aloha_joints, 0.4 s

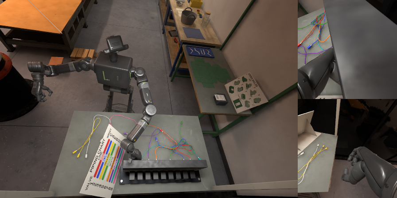R joints 23 67 22 122 82 -98 44, 372 -371 1163, 6 35 -93, 99 -17 0, 14, tips 18 26 106, 17 68 108, 6 44 74, -10 40 66, -22 40 59. L joints 73 28 -77 55 45 -88 139, 644 311 895, 37 -16 -91, 20 -95 24, 2, tips 19 -34 106, 19 -57 108, 7 -45 63, -10 -44 55, -22 -42 50. Torso joints 337. Base. Camera 846 277 2057, -58 5 -81, -12 98 15
[1.267, 0.481, -1.337, 0.968, 0.793, -1.532, 2.431, 0.02, 0.019, -0.034, 0.106, 0.019, -0.057, 0.108, 0.007, -0.045, 0.063, -0.010, -0.044, 0.055, -0.022, -0.042, 0.050, 0.401, 1.168, 0.376, 2.127, 1.424, -1.718, 0.773, 0.15, 0.018, 0.026, 0.106, 0.017, 0.068, 0.108, 0.006, 0.044, 0.074, -0.010, 0.040, 0.066, -0.022, 0.040, 0.059, 0.337, 0.000, 0.000, 0.000]

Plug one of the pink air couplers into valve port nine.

[1.254, 0.519, -1.340, 1.056, 0.797, -1.561, 2.472, 0.00, 0.022, -0.048, 0.099, 0.022, -0.042, 0.098, 0.007, -0.045, 0.063, -0.010, -0.044, 0.055, -0.022, -0.042, 0.051, 0.399, 1.167, 0.380, 2.128, 1.424, -1.720, 0.773, 0.15, 0.017, 0.026, 0.107, 0.017, 0.068, 0.108, 0.006, 0.044, 0.074, -0.010, 0.040, 0.066, -0.021, 0.040, 0.059, 0.337, 0.000, 0.000, 0.000]
